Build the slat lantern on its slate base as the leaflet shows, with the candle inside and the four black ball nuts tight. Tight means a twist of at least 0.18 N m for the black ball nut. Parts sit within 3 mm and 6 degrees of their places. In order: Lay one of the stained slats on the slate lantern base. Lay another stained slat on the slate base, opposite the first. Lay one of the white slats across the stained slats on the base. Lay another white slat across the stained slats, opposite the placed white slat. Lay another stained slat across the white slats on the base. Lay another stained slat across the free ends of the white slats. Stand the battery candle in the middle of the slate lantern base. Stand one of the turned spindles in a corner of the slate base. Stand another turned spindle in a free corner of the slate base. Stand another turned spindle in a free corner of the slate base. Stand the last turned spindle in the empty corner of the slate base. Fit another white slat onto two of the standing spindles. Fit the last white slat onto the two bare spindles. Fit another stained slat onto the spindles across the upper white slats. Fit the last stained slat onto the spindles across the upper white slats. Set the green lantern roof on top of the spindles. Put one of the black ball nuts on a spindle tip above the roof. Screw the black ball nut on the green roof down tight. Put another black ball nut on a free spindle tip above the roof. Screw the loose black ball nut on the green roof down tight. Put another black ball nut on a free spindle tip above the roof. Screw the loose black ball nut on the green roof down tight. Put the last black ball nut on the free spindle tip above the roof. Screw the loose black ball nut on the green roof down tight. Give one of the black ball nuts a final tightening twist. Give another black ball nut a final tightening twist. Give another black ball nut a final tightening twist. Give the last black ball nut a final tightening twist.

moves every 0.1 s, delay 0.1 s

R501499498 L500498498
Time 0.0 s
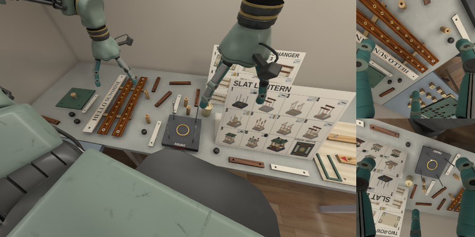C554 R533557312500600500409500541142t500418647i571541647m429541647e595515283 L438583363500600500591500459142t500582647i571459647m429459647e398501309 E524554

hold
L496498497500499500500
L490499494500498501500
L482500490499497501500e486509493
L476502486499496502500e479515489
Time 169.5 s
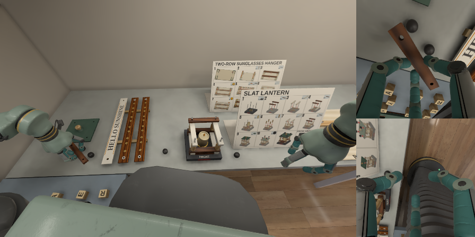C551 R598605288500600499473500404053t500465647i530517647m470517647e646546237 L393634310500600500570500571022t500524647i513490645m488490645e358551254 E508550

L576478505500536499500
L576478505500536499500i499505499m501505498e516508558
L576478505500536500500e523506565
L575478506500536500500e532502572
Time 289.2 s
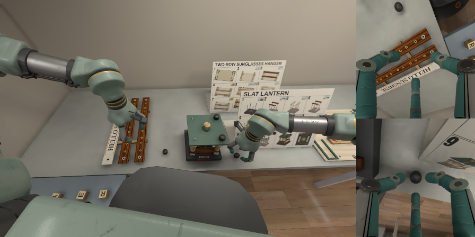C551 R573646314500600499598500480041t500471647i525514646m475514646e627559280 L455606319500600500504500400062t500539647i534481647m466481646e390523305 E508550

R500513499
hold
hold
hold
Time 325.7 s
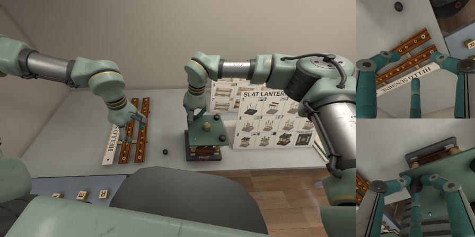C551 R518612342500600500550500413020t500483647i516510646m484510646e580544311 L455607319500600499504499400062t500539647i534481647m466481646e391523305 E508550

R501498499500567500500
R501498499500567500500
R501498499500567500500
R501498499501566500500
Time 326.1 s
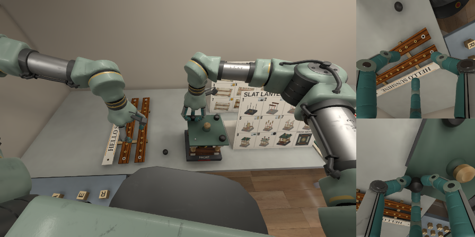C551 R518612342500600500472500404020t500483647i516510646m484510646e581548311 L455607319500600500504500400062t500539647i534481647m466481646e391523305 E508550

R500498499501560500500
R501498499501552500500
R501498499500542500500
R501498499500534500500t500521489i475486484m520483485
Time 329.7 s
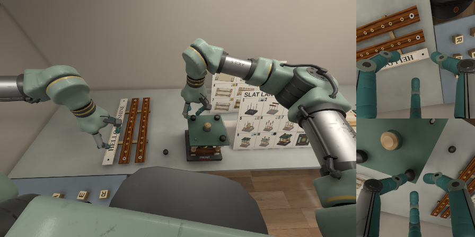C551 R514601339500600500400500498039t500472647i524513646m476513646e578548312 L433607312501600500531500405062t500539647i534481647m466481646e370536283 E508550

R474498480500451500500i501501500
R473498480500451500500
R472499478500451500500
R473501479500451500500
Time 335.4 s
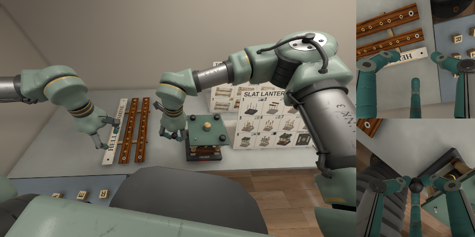C551 R499612318499600501590500544020t500482646i517509646m484509646e568530312 L432606312500600500532500405062t500539647i534481647m466481646e370535283 E508550

R523484498500453500500
R523486499500453500500
R522486498500453500500
R522487498500454500500
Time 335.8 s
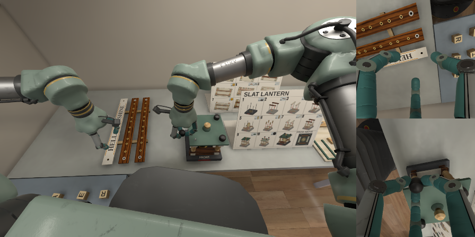C551 R506607318499600500559500581020t500482646i517509646m484509646e573526310 L432606312500600500532500405062t500539647i534481647m466481646e370535283 E508550

R522488498500454499500
R522490498500453499500
R522491498500453500500
R520494498500455500500
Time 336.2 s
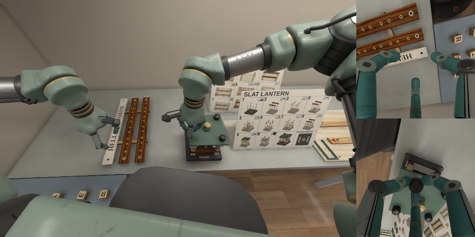C551 R514603318500600500499500600020t500482646i517509646m484509646e581520306 L432606312500600500532500405062t500539647i534481647m466481646e370535283 E508550

R518497498500459500500
R513503498500467500500
R509507498500476500500
R504506499500486500500 L501499499
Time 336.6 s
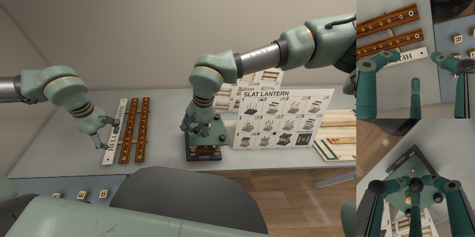C551 R520603318499600500454500589020t500482646i517509646m484509646e585519305 L432606312500600500532500405062t500539647i534481647m466481646e369535283 E508550

hold
R501500499
hold
hold
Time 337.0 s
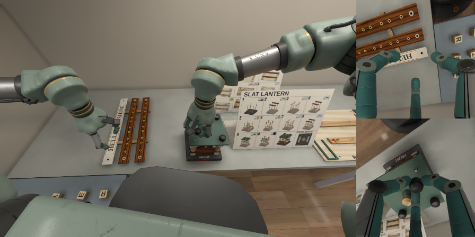C551 R520604318500600500447500585020t500482646i517510646m484509646e585519305 L432606312500600500532500405062t500539647i534481647m466481646e370535283 E508550

R499503494500489500500
R497507491500479500500
R497510490500473500500
R497510493501476500500
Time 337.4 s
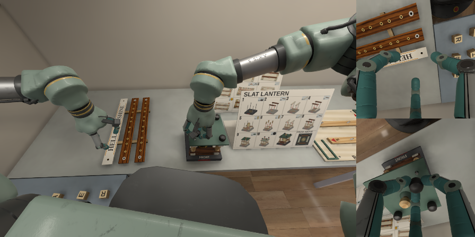C551 R520607316500600500432500573020t500482646i517509646m484509646e584520305 L432606312500600500532500405062t500539647i534481647m466481646e369535283 E508550

R499508496501485500500
R500507497500493500500
R501505499
R501505499
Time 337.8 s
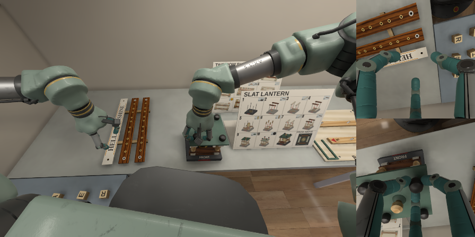C551 R519610315500600500422500563020t500482646i517509646m484509646e583522306 L432606312500600500532500405062t500539647i534481647m466481646e370535283 E508550

R501505499
R501505498500502500500
R501504499500510500500
R501502499500522500500t500511495i483492491
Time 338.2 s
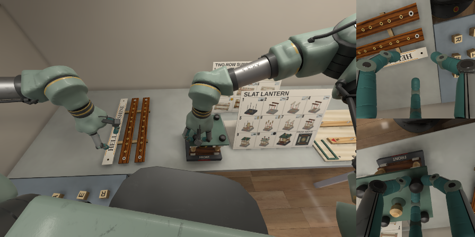C551 R519612315500600500424500566020t500483646i517510646m484509646e583523307 L432606312500600500532500405062t500539647i534481647m466481646e370535283 E508550

R501500499501541500500
R502500499501556500500
R502500499500565500500
R501500499500568500500
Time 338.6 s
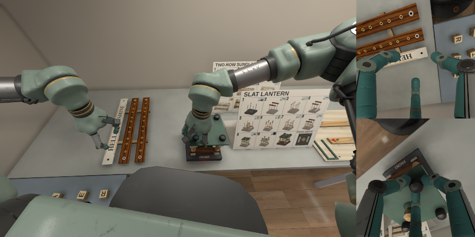C551 R519612315500600500473500596020t500482646i517509646m485509646e584526307 L432606312500600500532500405062t500539647i534481647m466481646e370535283 E508550

R501500500500569500500
R502500499500569500500
R502500500500569500500
R502500500500569500500i482494491m515490491
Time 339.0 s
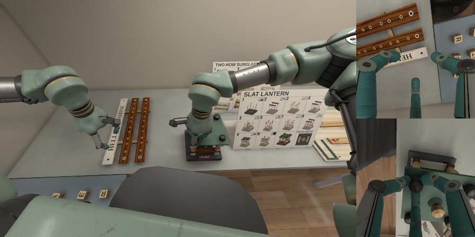C551 R519612315500600500543500590020t500482646i517509646m485509646e585529308 L432606312500600500532500405062t500539647i534481647m466481646e370535283 E508550

R502500500500569500500
R502500499501570500500
R502500499500570499500
R502500499500569499500
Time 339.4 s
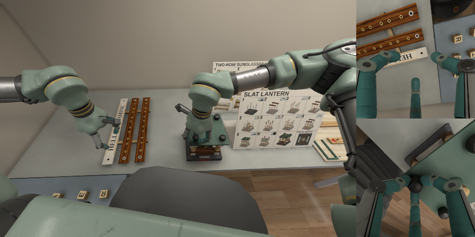C551 R519612315500600500598500519020t500481646i516509645m484508646e587535308 L432606312500600500532500405062t500539647i534481647m466481646e370535283 E508550

R502500499500569500500
R502500499500569500500
R502500499500569500500t500513494i484493492m517492491
R502500499500569499500e503522501
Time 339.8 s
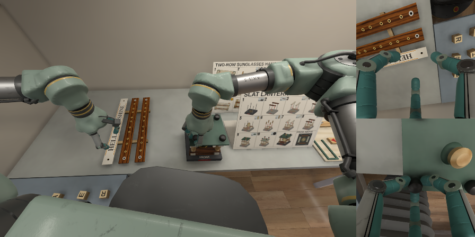C551 R519612315499600500580500440020t500482646i516509645m483508646e589541309 L433606312500600500532500405062t500539647i534481647m466481646e370535283 E508550

R502500499500570499500
R502500499500570499500
R502500499500569500500
R502500499500569500500
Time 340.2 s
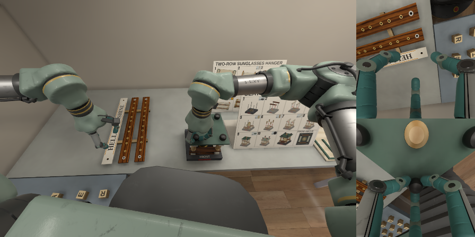C551 R519611315500600500510500400020t500482646i516510645m483508646e589547309 L433605312500600500532500405062t500539647i534481647m466481646e370535283 E508550

R502500499500569500500
R502500498500569499500
R502500498500569499500
R502500498500569500500
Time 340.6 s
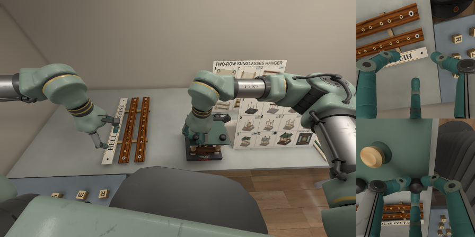C551 R519611315500600500433500426020t500483646i516510645m483509646e589555309 L432605312500600500532500405062t500539647i534481647m466481646e370535283 E508550

R502500498500569500500e496527498
R502500499500568500500
R501500499500562500500
R501500499500552500500
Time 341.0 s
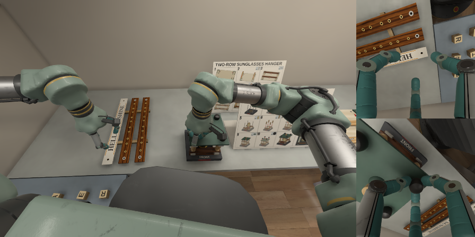C551 R519612315500600500400500497020t500483646i516510646m484509646e588564308 L432606312500600500532500405062t500539647i534481647m466481646e370535283 E508550

R501500499500534500500
hold
hold
hold
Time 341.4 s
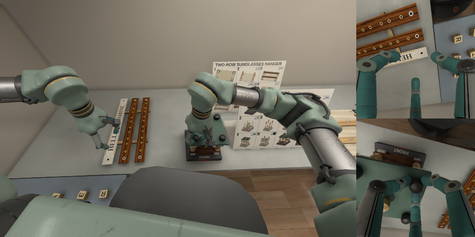C551 R519612315500600500404500526020t500483646i516510646m484509646e588567308 L432606312500600500532500405062t500539647i534481647m466481646e370535283 E508550

R501500499500500500500
hold
R501500499500499500500t500508497i487493494m513493494
R501498499500495500500t500503499i496498498m505498498
R501496499500487500500t500499500i501500500m499500500
R501496499500468500500t500498500i502501500m498501500
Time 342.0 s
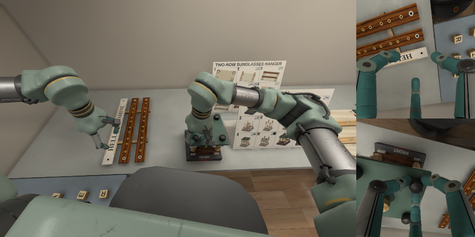C551 R519612315500600500403500525022t500482646i517510646m483509646e588566308 L432606312500600500532500405062t500539647i534481647m466481646e370535283 E508550

R501496498500448500500t500497500i502501500m498502500
R501497498500434500500t500496500i503502500m497502500
R501498498500429500500m497502500
R501499499500429500500i501501500
